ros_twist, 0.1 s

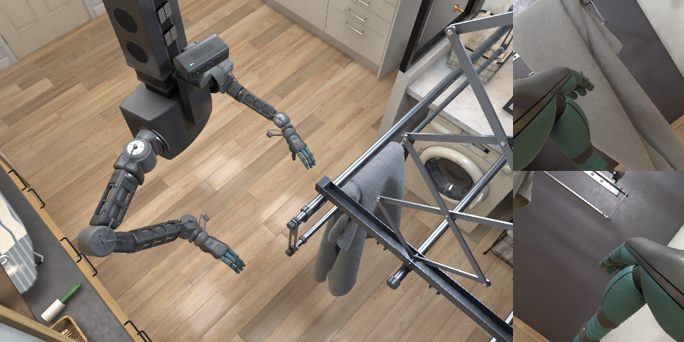R 444 -323 1197, 61 -6 -79, 79 -6 61, 96, tips 15 -12 123, 21 106 124, 4 107 126, -13 107 121. L 437 257 1102, 52 -29 -81, -71 39 -59, 96, tips 15 25 116, 21 -118 117, 4 -119 117, -13 -120 114. Base. Camera 870 -729 2785, -30 43 -85, 85 52 -4

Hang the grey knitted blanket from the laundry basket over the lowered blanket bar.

right_twist: {linear: {x: 0.000, y: 0.000, z: 0.000}, angular: {x: 0.00, y: 0.00, z: 0.00}}
right_gripper: {position: 0.096}
right_thumb: {thumb_x: 0.000, thumb_y: 0.000, thumb_z: 0.000}
right_index: {index_x: 0.000, index_y: 0.000, index_z: 0.000}
right_middle: {middle_x: 0.000, middle_y: 0.000, middle_z: 0.000}
right_ring: {ring_x: 0.000, ring_y: 0.000, ring_z: 0.000}
left_twist: {linear: {x: -0.011, y: 0.013, z: 0.016}, angular: {x: 0.00, y: 0.00, z: 0.00}}
left_gripper: {position: 0.096}
left_thumb: {thumb_x: 0.000, thumb_y: 0.000, thumb_z: 0.000}
left_index: {index_x: 0.000, index_y: 0.000, index_z: 0.000}
left_middle: {middle_x: 0.000, middle_y: 0.000, middle_z: 0.000}
left_ring: {ring_x: 0.000, ring_y: 0.000, ring_z: 0.000}
cmd_vel: {linear: {x: 0.000, y: 0.000}, angular: {z: 0.00}}
